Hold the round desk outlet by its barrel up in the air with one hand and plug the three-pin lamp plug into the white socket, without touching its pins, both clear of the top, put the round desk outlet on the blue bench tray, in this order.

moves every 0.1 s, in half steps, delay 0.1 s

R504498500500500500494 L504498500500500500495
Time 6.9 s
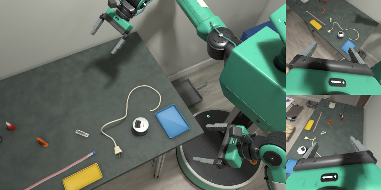C559 R454681412438562451428479566110e535681513 L540682309433568531546505589110e613705232

R504502488502496500500 L498502504502502502500
R507508472506490498490 L490508512502504502495
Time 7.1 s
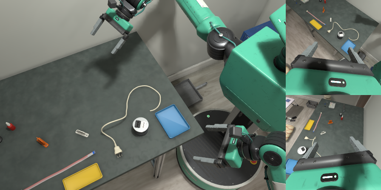C559 R454682412439562451427479565104e534681512 L539682310433567532546505588105e612706233

R507520448512484494500 L475520523504506504500
R508534424516476492494 L465534533506508506495
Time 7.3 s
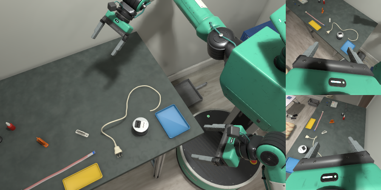C559 R455684407443565450423478560099e528682509 L537684312433566534548504588100e611708234

R510544410518472490500 L459546537508510508500
R512550408518474490494 L459552537508510508497
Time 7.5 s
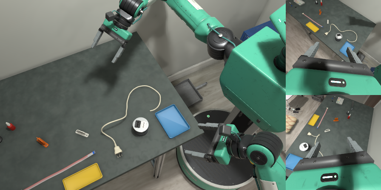C559 R455689397451571449416477550093e518686503 L532689316433564538551503586095e609714236

R512552412518476492500 L461556537508510508500
R512558414518476494495 L465560535506510506500
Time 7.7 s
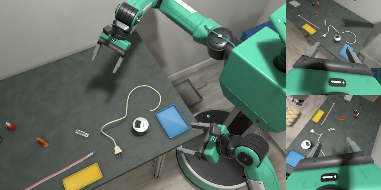C559 R456695388457576450412477541087e508691495 L527696320433561542554502584092e607720239

R512560416516476494500 L465564535506510506500
R510560418514476492494e440538425 L465564533506508506500
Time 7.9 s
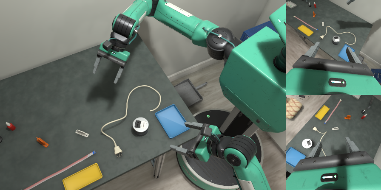C559 R457700381462579451409476533082e504694491 L524701323433559545557502582092e607723240

R510562420514478492500e446532421 L465566533506508506500
R510564422516478494494 L465568533506508506500
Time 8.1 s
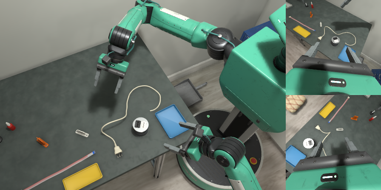C559 R458708370470583453405478522076e495700479 L519710327433556549560501580092e606732244

R512568424516478492500 L467570533506508506500
R510568426514476492494 L467572533508508508500
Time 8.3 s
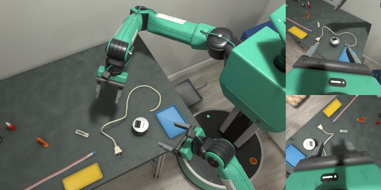C559 R458714363475586455403479514070e492702474 L516716330434554551562501579092e607735246

R510570426516476492500 L465572531508508508500
R509572430516476492500 L467574531506510506500
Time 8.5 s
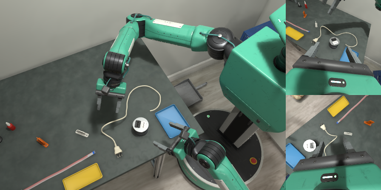C559 R459724354483590459402483502064e486707461 L511726335434550556565500576092e608745251

R509574432516476492500 L467574533506510506500
R511576436518474492500 L467576533508510508500
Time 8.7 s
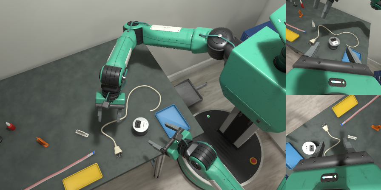C559 R460732346490593464401486492064e484711453 L507735338436548560568500573092e608749255

R511574444518472492500 L469572531508510508500
R509572452518472492500 L473568529506510508500
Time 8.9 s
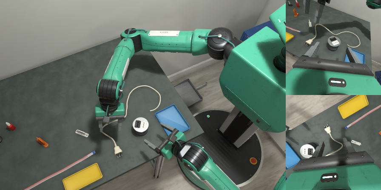C559 R461741340496595470402490480064e482714444 L503743342437544564571500571092e609754259

R509564464518474492500 L477556528506510506500
R509550476516476494500 L484542522506508506500
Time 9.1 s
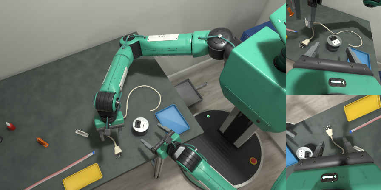C559 R462748336502597476405495470064e481716437 L500750345438541567574500568092e609757262

R506534488512482496500 L490528514506506504500
R506524496508488496500 L494518510504504504500
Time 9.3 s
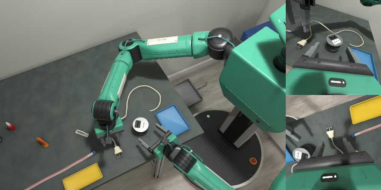C559 R462753334505598482407498463064e481717434 L499753347439539569575500566092e609758263

R504512498504492498500 L498508508
R504504500
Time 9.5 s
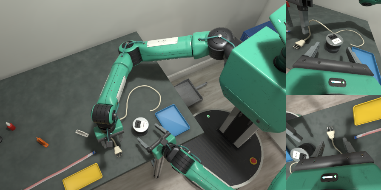C559 R462755334507598483408500460064e481717432 L498755347439538570576500565092e609759264

R502498500500500500500
hold
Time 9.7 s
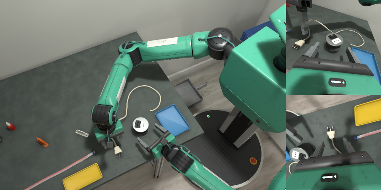C559 R463755334507598484409500460064e481717432 L498755348439538570576500565092e609759264

L502498498
hold
hold
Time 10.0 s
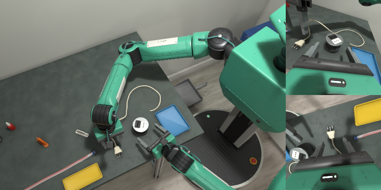C559 R462755334507598483408500460064e481717432 L498755347439538570576500565092e609759264

R504496500
hold
R504496500
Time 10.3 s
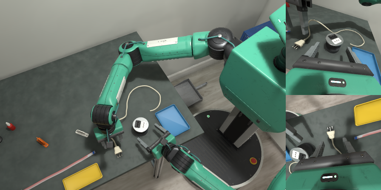C559 R463755334507598483408500460064e481717432 L498755347439538570576500566092e609759264

hold
hold
R506508502 L498506510
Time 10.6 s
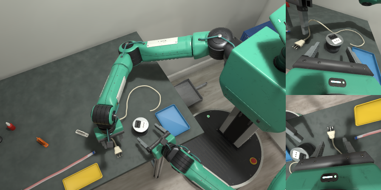C559 R463754334507598483408500460064e481717432 L498755347439538570576500566092e609759264

R510522502 L490516522
R512540500 L477524536
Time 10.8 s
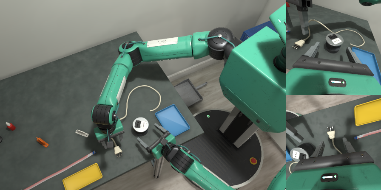C559 R463755334507598483408500460064e481718433 L498755348439538570576500565092e608759265

R512548498 L469526541
R508544496 L471522537
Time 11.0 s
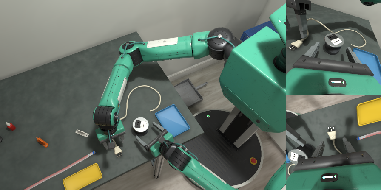C559 R464761334507598484408500460064e482721433 L494759353439538570576500565092e604761270

R506532496 L479516528
R506520496 L488510520
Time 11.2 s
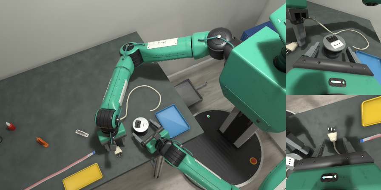C559 R465766334507598483408500460064e483722433 L491761357439538570576500565092e602761273

R504514496 L492506514
R504510498 L496502510
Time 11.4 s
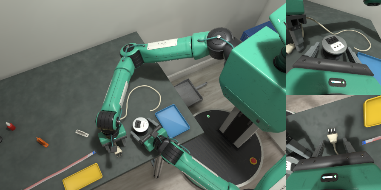C559 R465768333507598483408500460064e483723433 L490763359439538570576500565092e601762275

R502506498 L498500506
hold
